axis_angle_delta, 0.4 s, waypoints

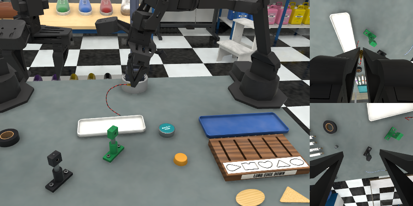R 353 -218 234, 1 0 -100, 6 100 0, 66. L 316 -16 195, 4 -24 -97, 100 -7 5, 5. Camera 900 -33 514, -83 11 -54, 10 99 5

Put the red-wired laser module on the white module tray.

right position: 0.0 0.0 0.0; rotation: 0.95 0.26 -0.15 0.1
left position: -6.3 -4.0 -4.6; rotation: 0.29 0.15 0.94 10.7; gripper: 0.0
